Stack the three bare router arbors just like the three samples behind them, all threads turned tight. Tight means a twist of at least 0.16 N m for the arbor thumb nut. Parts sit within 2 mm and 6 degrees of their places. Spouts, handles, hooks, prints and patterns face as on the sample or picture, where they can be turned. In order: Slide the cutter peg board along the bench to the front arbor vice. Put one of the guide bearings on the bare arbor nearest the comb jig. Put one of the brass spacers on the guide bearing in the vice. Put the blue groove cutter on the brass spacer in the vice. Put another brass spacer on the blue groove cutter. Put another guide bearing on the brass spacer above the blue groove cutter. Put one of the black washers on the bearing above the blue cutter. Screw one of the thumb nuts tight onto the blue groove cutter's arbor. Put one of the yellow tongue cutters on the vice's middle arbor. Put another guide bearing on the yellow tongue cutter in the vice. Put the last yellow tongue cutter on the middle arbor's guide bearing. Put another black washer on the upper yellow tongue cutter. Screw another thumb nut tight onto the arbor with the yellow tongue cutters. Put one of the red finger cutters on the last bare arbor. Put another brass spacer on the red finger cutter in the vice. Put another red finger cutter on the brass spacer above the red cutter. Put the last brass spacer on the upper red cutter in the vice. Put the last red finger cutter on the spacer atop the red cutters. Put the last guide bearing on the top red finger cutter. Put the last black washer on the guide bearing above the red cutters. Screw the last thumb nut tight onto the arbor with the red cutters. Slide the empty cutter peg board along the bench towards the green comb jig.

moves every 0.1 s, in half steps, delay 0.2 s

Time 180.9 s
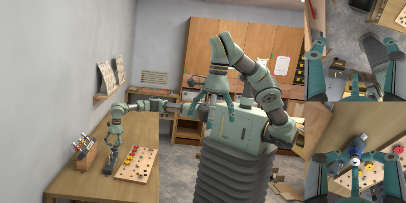C512 R460649603500600500593500537031t500477632i520512632m480512633e518585644 L558545445500600500431500572142t500582647i571459647m429459647e615519472

R503496500500346500500
R503496500500346500500
R503496500500346500500
R503496500500346500500
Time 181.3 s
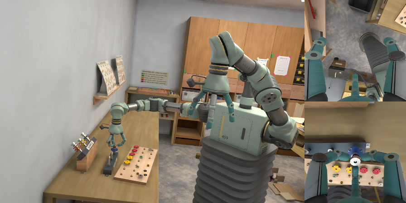C512 R460649603500600501525499597031t500477632i520512632m480512633e518584644 L558545445500600500431500572142t500582647i571459647m429459647e615519472

R504496501500344500500
R504498501500344500500
R503496500499344499500
R503498500500348500500
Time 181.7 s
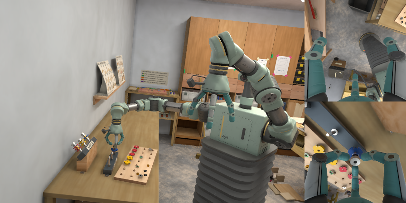C512 R460649603500600501455499589031t500477632i520512632m480512633e518583644 L558545445500600500431500572142t500582647i571459647m429459647e615519472

R503496500500378500500
R503496500500416500500
R504496501500450500500
R504496501500468500500
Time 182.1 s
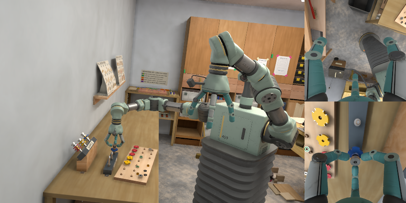C512 R460649603500600500406500534031t500477632i520512632m480512633e518583644 L558545445500600500431500572142t500582647i571459647m429459647e615519472

R503496500500474500500
R503496500500476500500
R503496500500478500500
R504498498500478500500
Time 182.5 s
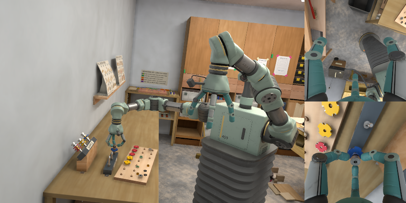C512 R460649603500600500401500513031t500477632i520512632m480512633e518583644 L558545445500600500431500572142t500582647i571459647m429459647e615519472

R504496498500478500500
R503496497500478500500e493486493
R504496498500478500500e491476492
R503496500500480500500e491466492
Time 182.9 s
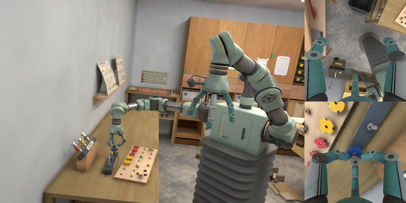C512 R460649603500600500400500501031t500477632i520512632m480512633e518582644 L558545445500600500431500572142t500582647i571459647m429459647e615519472

R504496501500484500500e494462489 Le492506501
R503496503500488500500e495466488
hold
hold
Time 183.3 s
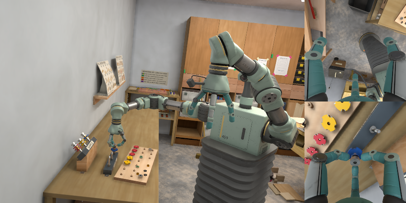C512 R460649603500600500400500492031t500477632i520512632m480512633e518577643 L558545445500600500431500572142t500582647i571459647m429459647e615519472

hold
hold
hold
Rt500501500m501500500
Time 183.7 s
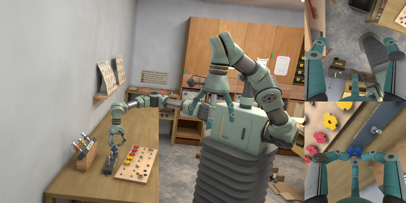C512 R460649603500600500400500490031t500477632i520512632m480512633e518576643 L558545445500600500431500572142t500582647i571459647m429459647e615519472

Rt500505500i496498500m504498500
hold
Rt500504500m504497500
Rt500503500i496498500m504497500
Rt500503500i496498500m502499500
Rt500498500m500500499
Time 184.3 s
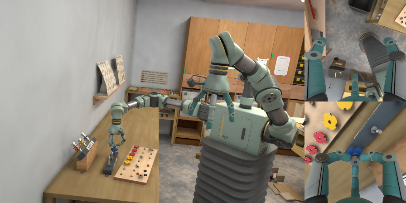C512 R460649603500600500400500490021t500482633i516510632m484509633e518576643 L558545445500600500431500572142t500582647i571459647m429459647e615519472

Rt500502498i496497497m506497496
Rt500508494i489493492m513493491
Rt500511493i487492489m515491489
Rt500509494m514492490
R506494500499528501500i488493491m513493491
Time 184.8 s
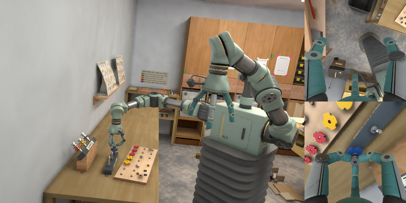C512 R460649603500600500400500490018t500483631i514508632m485508632e518576643 L558545445500600500431500572142t500582647i571459647m429459647e615519472

R506494500499572501500
R504494498500614500500t500508495
R504494498500638500500t500509495i487493491m514492491
R504494498500648500500t500510494i485492489m516491489e497500489
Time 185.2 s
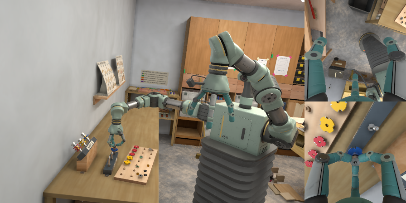C512 R460649603500600500404500527018t500483631i515508631m486509632e518576643 L558545445500600500431500572142t500582647i571459647m429459647e615519472

R504494498501652501500t500512493i483491487m517490487
R504494498501654501500t500512492i482490486m518490486
R503494500501654501500
R503494500499654501500t500512492
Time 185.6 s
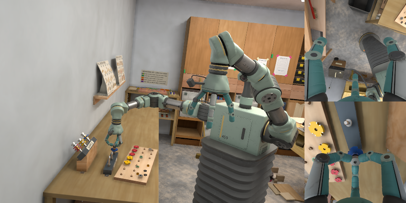C512 R460649603500600500453500588017t500484631i515508631m486508631e518576643 L558545445500600500431500572142t500582647i571459647m429459647e615519472

R503494500499654501500
R503496500499654501500
R503494500500654500500e495500490
R503494500500654500500
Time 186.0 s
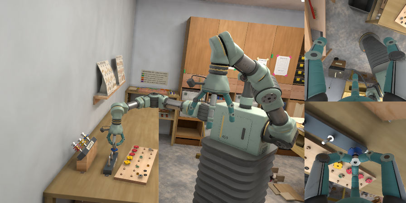C512 R460649603500600500522500597017t500484631i515508631m486508631e518577643 L558545445500600500431500572142t500582647i571459647m429459647e615519472

R503494500500654500500
R503496500500654500500
R503494500500654500500
R501494501500654500500
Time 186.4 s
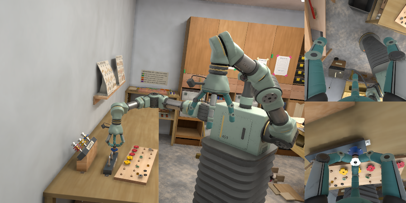C512 R460649603500600500586500550017t500484631i515508631m486508631e518577643 L558545445500600500431500572142t500582647i571459647m429459647e615519472

R504494501500654500500
R504496501500654500500e494500495
R504496501500654500500 Le488512505
R504494501500654500500
